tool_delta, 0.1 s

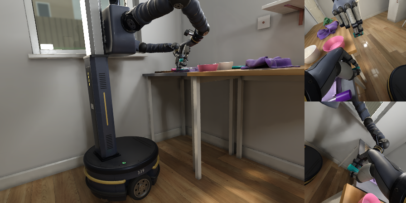R 202 -62 1180, -17 95 28, -51 -33 80, 14, tips 15 31 124, 23 61 125, 6 60 126, -10 43 56, -22 42 51. L 192 0 1300, -24 94 -26, -55 9 83, 0, tips 15 -34 124, 16 -56 126, 6 -43 69, -10 -40 61, -22 -40 55. Base. Camera 807, -1 17 98, 100 6 0

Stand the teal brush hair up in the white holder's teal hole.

R500500500500500500486t501512496i500492497m500495498r500500500l501499501 L500500500500500500506t500506499i500493500m500500501r500500500l501500501
